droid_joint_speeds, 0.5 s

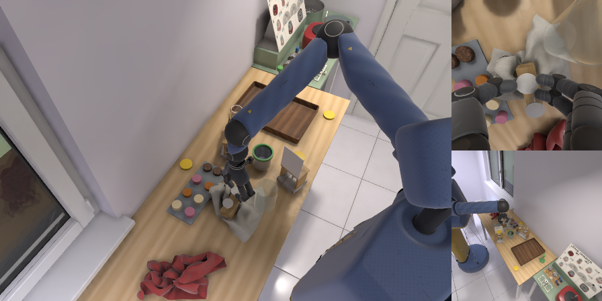R joints 103 14 -117 115 -64 2 3, 603 43 97, -1 0 -100, -99 -10 1, 30, tips 0 -28 158, 15 25 159, -15 24 159. Torso joints 794. Base. Camera 27 481 1294, 51 -34 -79, -56 -83 0

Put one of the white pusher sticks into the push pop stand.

[0.10, 0.03, 0.08, 0.05, -0.06, 0.11, 0.03, 0.90, 0.000, 0.003, 0.000, 0.000, 0.000, 0.000, 0.000, -0.004, 0.001, 0.000, 0.000, 0.000, 0.000]
